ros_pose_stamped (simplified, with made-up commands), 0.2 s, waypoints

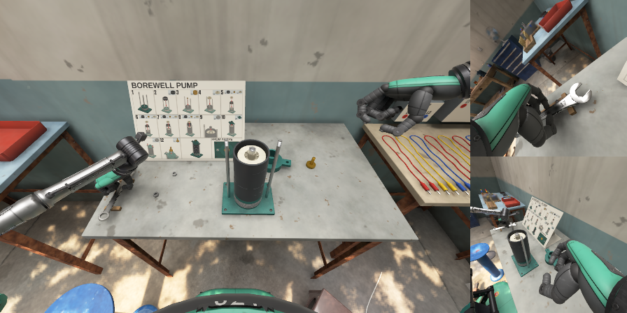R 404 -289 312, -31 45 -84, 82 57 1, 11, tips 18 28 106, 18 65 108, 7 43 74, -10 40 66, -22 40 59. L 438 394 18, -8 6 -99, 3 -100 -7, 4, tips 18 -33 107, 19 -59 107, 6 -45 63, -11 -43 56, -22 -42 51. Base. Head 0 45. Camera 99 0 556, 68 0 -74, 0 -100 0
right_pose: {position: {x: 0.4044, y: -0.2889, z: 0.3123}, orientation: {x: -0.443, y: -0.851, z: -0.134, w: 0.249}}
right_gripper: {position: 0.0106}
right_thumb: {thumb_x: 0.0176, thumb_y: 0.0285, thumb_z: 0.1062}
right_index: {index_x: 0.0176, index_y: 0.0650, index_z: 0.1078}
right_middle: {middle_x: 0.0066, middle_y: 0.0432, middle_z: 0.0739}
right_ring: {ring_x: -0.0098, ring_y: 0.0400, ring_z: 0.0658}
right_little: {little_x: -0.0218, little_y: 0.0395, little_z: 0.0592}
left_pose: {position: {x: 0.4379, y: 0.3940, z: 0.0185}, orientation: {x: -0.999, y: -0.015, z: 0.039, w: 0.033}}
left_gripper: {position: 0.0039}
left_thumb: {thumb_x: 0.0176, thumb_y: -0.0332, thumb_z: 0.1071}
left_index: {index_x: 0.0190, index_y: -0.0595, index_z: 0.1072}
left_middle: {middle_x: 0.0064, middle_y: -0.0448, middle_z: 0.0631}
left_ring: {ring_x: -0.0105, ring_y: -0.0432, ring_z: 0.0561}
left_little: {little_x: -0.0221, little_y: -0.0422, little_z: 0.0513}
base: {forward: 0.0000, left: 0.0000, turn_left: 0.000}
head: {pan: 0.002, tilt: 0.786}

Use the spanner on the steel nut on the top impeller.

right_pose: {position: {x: 0.4041, y: -0.2890, z: 0.3124}, orientation: {x: -0.443, y: -0.851, z: -0.133, w: 0.249}}
right_gripper: {position: 0.0107}
right_thumb: {thumb_x: 0.0179, thumb_y: 0.0288, thumb_z: 0.1064}
right_middle: {middle_x: 0.0065, middle_y: 0.0432, middle_z: 0.0740}
right_ring: {ring_x: -0.0099, ring_y: 0.0402, ring_z: 0.0654}
right_little: {little_x: -0.0214, little_y: 0.0395, little_z: 0.0586}
left_pose: {position: {x: 0.4381, y: 0.3940, z: 0.0132}, orientation: {x: -0.999, y: -0.013, z: 0.039, w: 0.034}}
left_gripper: {position: 0.0000}
left_thumb: {thumb_x: 0.0181, thumb_y: -0.0413, thumb_z: 0.1021}
left_index: {index_x: 0.0195, index_y: -0.0551, index_z: 0.1057}
left_middle: {middle_x: 0.0064, middle_y: -0.0449, middle_z: 0.0631}
left_ring: {ring_x: -0.0107, ring_y: -0.0434, ring_z: 0.0557}
left_little: {little_x: -0.0217, little_y: -0.0422, little_z: 0.0513}
base: {forward: 0.0000, left: 0.0002, turn_left: 0.000}
head: {pan: 0.001, tilt: 0.784}
